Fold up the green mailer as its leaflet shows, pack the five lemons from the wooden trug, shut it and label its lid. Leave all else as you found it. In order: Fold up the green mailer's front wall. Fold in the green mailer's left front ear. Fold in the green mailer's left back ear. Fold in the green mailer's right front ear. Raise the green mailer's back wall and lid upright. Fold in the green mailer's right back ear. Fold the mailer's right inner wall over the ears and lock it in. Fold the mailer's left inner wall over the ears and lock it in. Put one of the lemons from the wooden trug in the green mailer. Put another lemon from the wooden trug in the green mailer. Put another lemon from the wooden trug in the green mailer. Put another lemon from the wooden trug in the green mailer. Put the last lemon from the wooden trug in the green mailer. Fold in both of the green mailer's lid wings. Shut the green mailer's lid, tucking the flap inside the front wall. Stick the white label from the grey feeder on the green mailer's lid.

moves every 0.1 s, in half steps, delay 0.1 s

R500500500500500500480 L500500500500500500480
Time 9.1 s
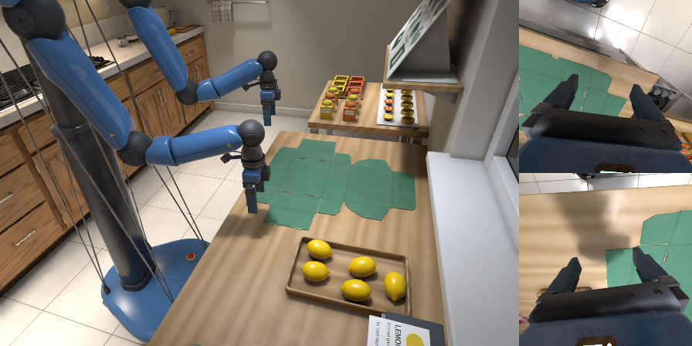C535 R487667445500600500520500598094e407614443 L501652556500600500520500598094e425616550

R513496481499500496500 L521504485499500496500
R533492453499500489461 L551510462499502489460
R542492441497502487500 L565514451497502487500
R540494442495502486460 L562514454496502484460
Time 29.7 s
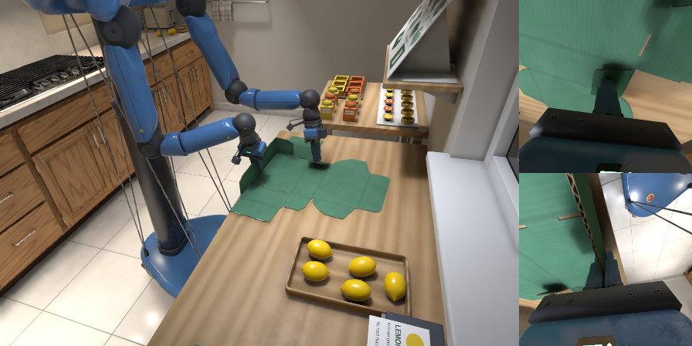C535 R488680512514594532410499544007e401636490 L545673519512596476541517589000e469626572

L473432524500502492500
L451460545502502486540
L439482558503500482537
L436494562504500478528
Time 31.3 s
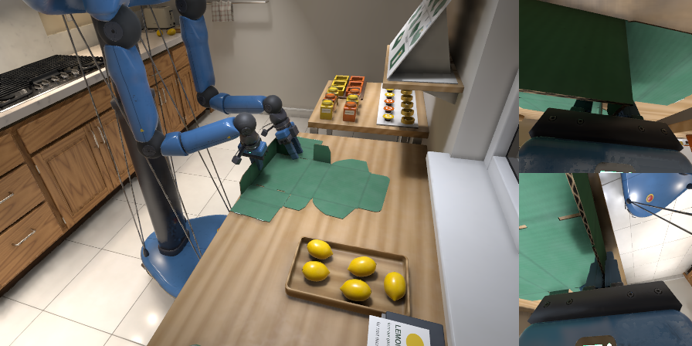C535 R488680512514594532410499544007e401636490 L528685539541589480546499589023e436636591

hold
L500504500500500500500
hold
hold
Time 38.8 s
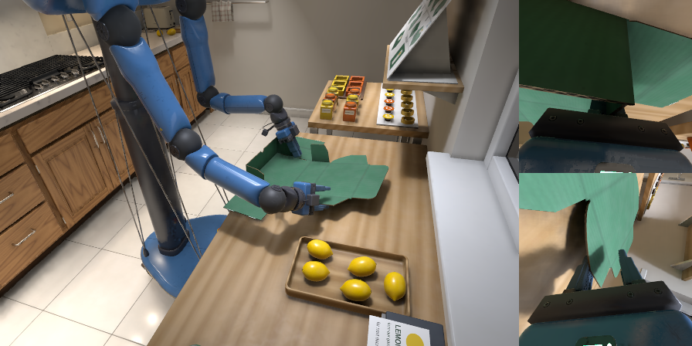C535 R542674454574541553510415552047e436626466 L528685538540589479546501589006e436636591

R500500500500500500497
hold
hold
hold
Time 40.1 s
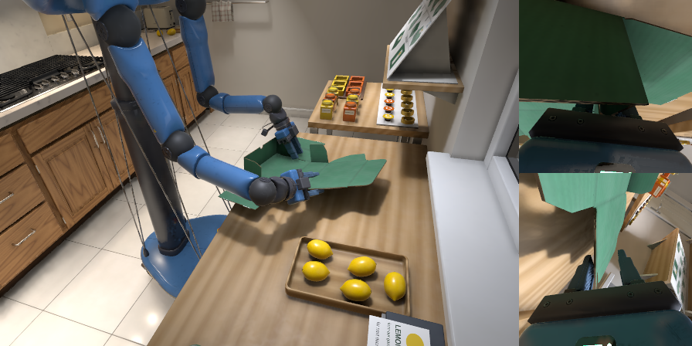C535 R536661459574532559476431568045e428630470 L528685538541588477550500587034e435636591

R472472526500472463490
R469476531497470464500
R466478536492468467496
R463482540488468468500
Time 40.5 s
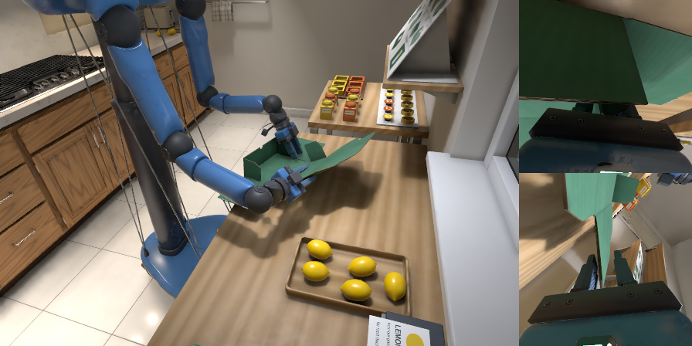C535 R528655465565512575441446560029e428629468 L528685537540589477550500587035e435636591

R460486541483470469495
R458488541480474468500
R461492539479478470500
R476496527488486482500
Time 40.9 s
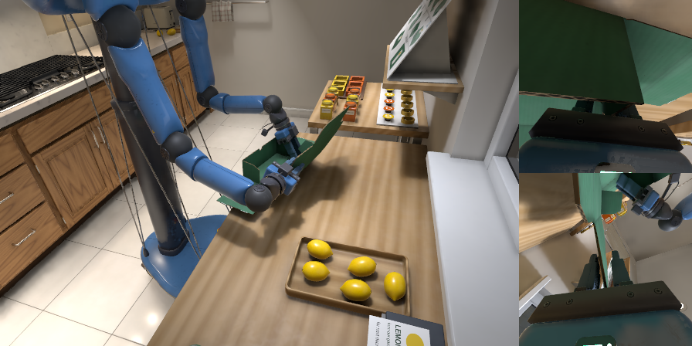C535 R519651474551509586419472551024e426631471 L528685537540589477550500587035e436636591

hold
hold
hold
R485506517490500489497
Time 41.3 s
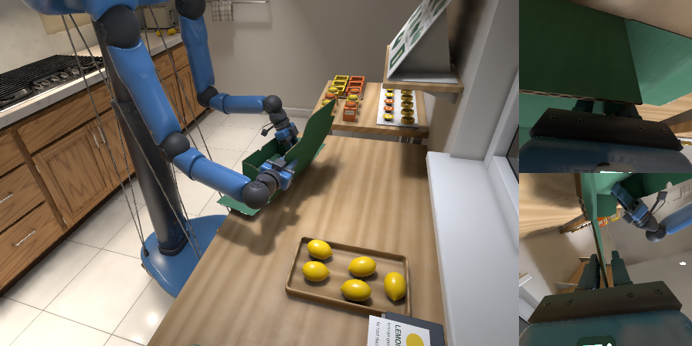C535 R516650475548509587415478549024e425631471 L528685537540589478550500587035e436636591

R468506527482502475496
R460508533481502470500
R465508532482500475500 L498516499500500500465
R481508524487500486500
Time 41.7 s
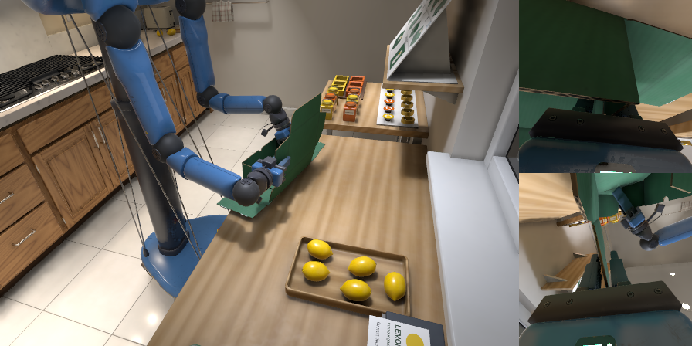C535 R510650479551509585414498551021e417634477 L528685537540589478550499587035e436636591

R498506514495500497500
hold
hold
R504502501
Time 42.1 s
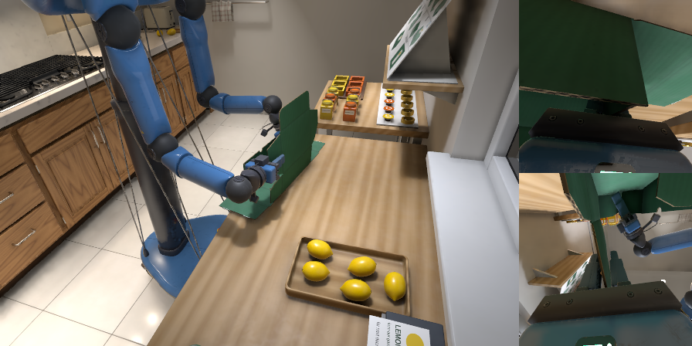C535 R507651482552510585415507552021e413635480 L527685537539589477550500587009e436636591

hold
L499510504
L499504504
L499502504
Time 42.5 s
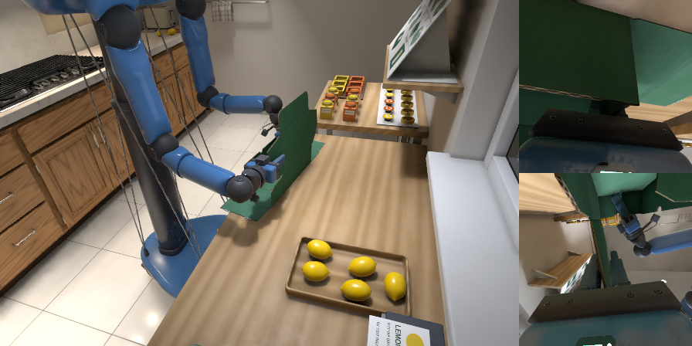C535 R507651482552511585414506551020e414635480 L528685537539589477550501586006e436636591

hold
hold
hold
hold
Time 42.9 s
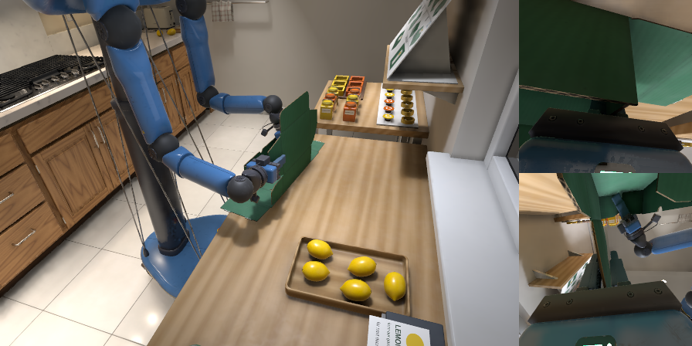C535 R507651482552511585414506551020e414635480 L527685537539589477550500586006e435636591

R498500499 L500502500
hold
R498500499
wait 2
R498500444 L500504500
R497500387501500502497 L500508500
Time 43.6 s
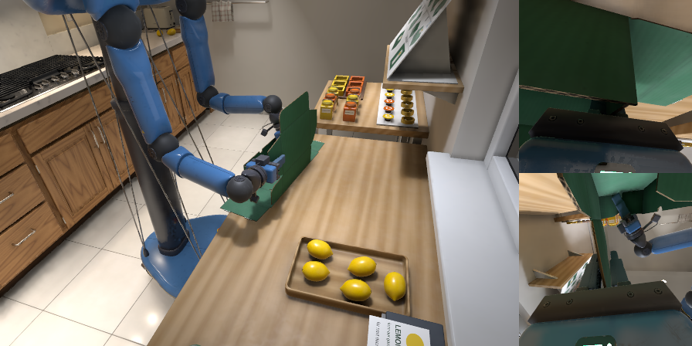C535 R507651477552511585415506552020e415634478 L527685537539589477550500586006e435636591

R500504376505508512500 L502510501
R501508395508516523492 L502514501
R498518429516528541500
R498528462522538558488
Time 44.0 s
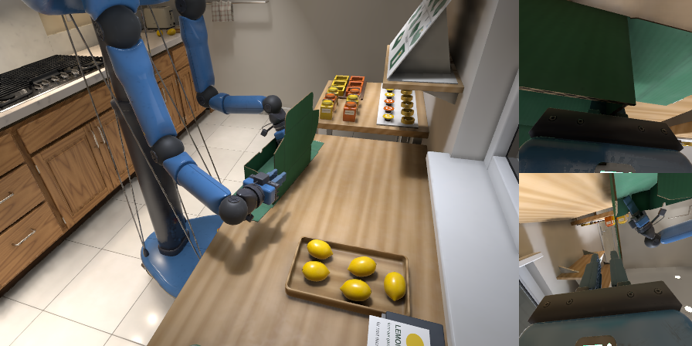C535 R506653455560515579422487561012e420631468 L527685537539589477550500586006e435636591

R499534481525542562500
R499536489525544562494
R496536493526544565500
R495536495526544565500
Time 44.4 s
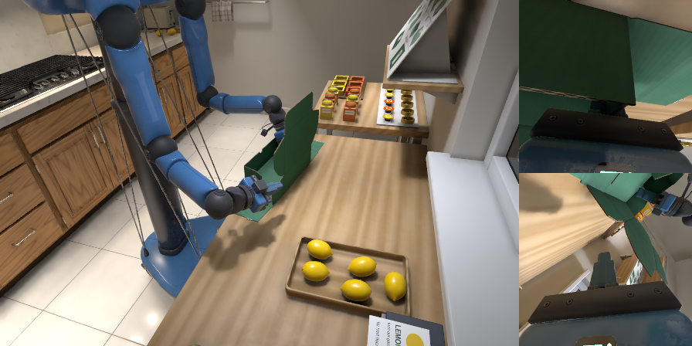C535 R505661452572533561463444574000e412635476 L527685537539589477550500586006e436636591

R494538498525544562500
R497540505525544562500
R503538519525540560500
R513536537523536554500
